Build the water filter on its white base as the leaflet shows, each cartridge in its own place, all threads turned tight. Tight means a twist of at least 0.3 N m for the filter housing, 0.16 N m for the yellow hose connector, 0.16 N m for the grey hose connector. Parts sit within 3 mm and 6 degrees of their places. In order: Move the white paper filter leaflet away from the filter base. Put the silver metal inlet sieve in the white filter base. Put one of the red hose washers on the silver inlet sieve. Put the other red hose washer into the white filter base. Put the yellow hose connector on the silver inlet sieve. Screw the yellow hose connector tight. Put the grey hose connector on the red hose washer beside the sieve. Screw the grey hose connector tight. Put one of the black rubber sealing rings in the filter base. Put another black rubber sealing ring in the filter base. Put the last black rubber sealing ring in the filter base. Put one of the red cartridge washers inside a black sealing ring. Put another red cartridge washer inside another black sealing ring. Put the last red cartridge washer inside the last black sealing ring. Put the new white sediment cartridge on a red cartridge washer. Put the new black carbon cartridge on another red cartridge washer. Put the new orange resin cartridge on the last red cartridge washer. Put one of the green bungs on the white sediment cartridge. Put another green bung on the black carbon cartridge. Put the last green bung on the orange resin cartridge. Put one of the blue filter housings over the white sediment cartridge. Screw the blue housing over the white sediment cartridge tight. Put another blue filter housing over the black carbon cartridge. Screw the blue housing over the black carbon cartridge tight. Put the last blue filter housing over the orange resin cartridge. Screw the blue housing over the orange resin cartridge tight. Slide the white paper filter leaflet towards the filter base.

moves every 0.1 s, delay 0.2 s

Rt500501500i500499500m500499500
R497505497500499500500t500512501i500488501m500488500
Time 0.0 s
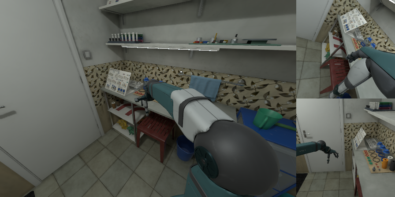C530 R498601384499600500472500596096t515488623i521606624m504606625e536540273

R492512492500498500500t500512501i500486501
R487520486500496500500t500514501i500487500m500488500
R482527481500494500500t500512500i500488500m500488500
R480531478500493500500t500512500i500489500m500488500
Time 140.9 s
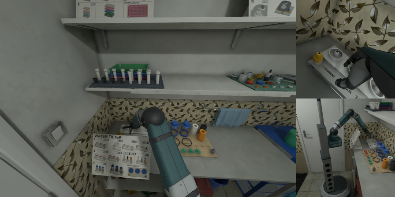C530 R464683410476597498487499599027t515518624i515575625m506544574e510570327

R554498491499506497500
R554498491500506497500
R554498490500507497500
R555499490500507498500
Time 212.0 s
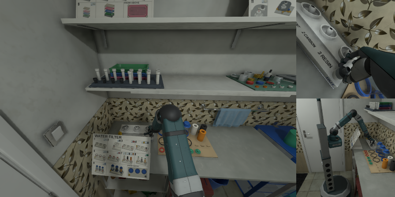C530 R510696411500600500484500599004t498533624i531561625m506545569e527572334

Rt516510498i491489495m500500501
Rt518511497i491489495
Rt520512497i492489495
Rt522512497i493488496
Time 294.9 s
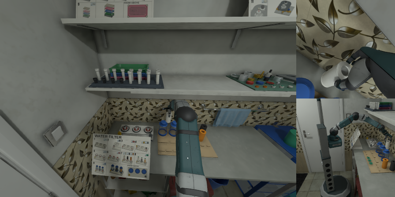C530 R554664450501600504511496599032t515514624i516578625m506545563e546578338

R444496498500491500500
R444496497499491500500
R444496496499492500500
R445497494499492501500
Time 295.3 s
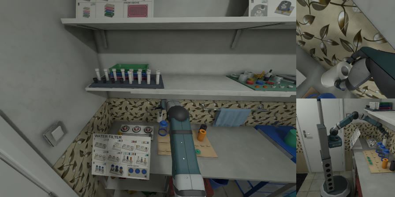C530 R531663450500600503498497600032t515514624i516578625m506545563e537576338

R445496493499492500500
R445496493499491500500
R445497492499491500500
R445498492500492500500
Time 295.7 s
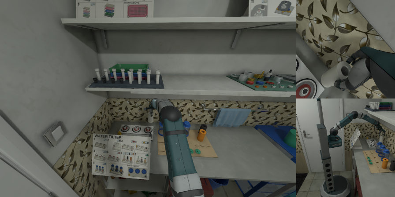C530 R507661447500600502485498599032t515514624i516578625m506545563e528576337

R445498491500492500500
R445498490499492500500
R445498491499492500500
R445499491500492500500
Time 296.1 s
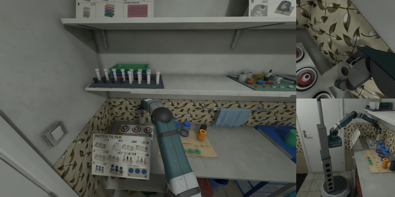C530 R484660443500600501473499596032t515514624i516578625m506545563e519577336

R446500491500492500500
R447501490500492500500
R449502491500493500500
R457506492500494501500
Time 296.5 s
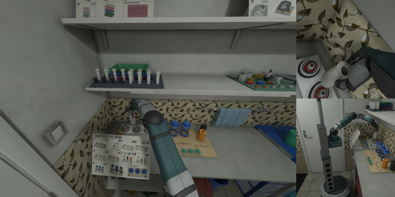C530 R461660440500600500461500592032t515514624i516578625m506545563e510582336

R466510493500495500500
R478513496
R489513498500499501500
R495508499
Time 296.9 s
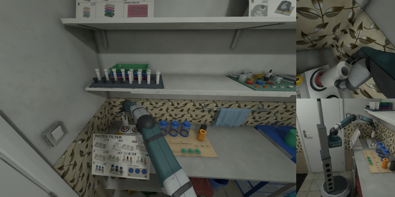C530 R444663436501600500453501588032t515514624i516578625m506545563e502589337

R498503499
hold
hold
hold
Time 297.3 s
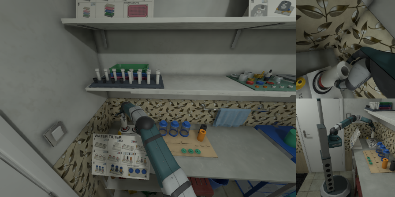C530 R442666436500600500453500588032t515514624i516578625m506545563e500592337

hold
R501507501
R501514502
R500517502
R500515501
R500513500
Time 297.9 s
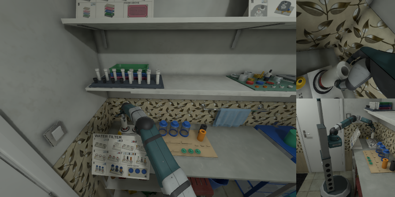C530 R442669436500600500453500588032t515514624i516578625m506545563e500593338

R501511500
R501508500
R500506500t501513499i500487498
Rt500504500i500496500
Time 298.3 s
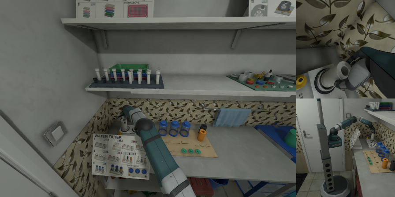C530 R442675437500600500453500588032t515514624i516578625m506545563e499596339

Rt500499500i500501500
Rt500497500i501503500
Rt500496500i500505500
Rt500494500i500507500m500499505
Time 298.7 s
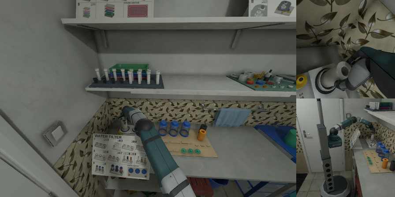C530 R442677437500600500453500588034t515513624i515579626m506545563e499597339

Rt500497500i500505500m500499506
Ri500502500m500500506
Rm500500506
Rm500500505
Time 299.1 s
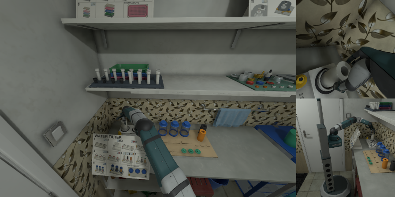C530 R442677437500600500453500588042t515508624i515586626m506544567e499597339

Rm500500504
Rm500500502
hold
R500498500
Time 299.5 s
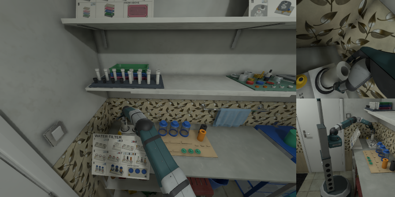C530 R442677437500600500453500588042t515508624i515586626m506544574e499597339

R501489500
R502479500500500500500
R508477499500501500500
R517480499500502500500
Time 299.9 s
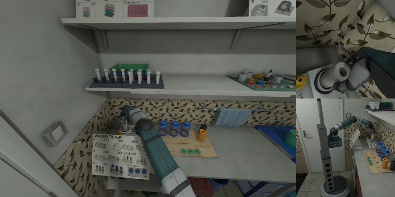C530 R442674437500600500453500588042t515508624i515586626m506544574e499596339

R531485498500504500500
R543488498500505500500
R550492497500507500500
R554496497499508500500
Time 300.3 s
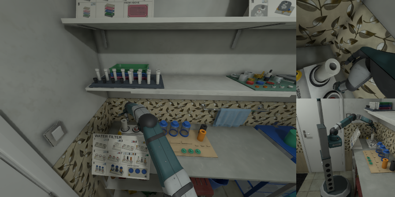C530 R452666436500600500457500590042t515508624i515586626m506544574e504587336

R555498497499508499500
R556498497500508499500
R556498497500508500500
R555498498499508500500
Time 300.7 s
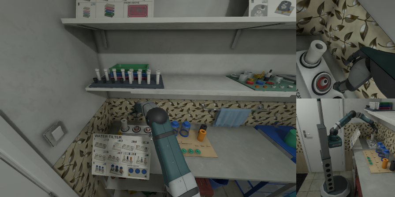C530 R475664435500600500467500595042t515508624i515586626m506544574e513576333

R555499498499508499500
R556500497500508499500
R557500497500509500500
R557500497500510500500
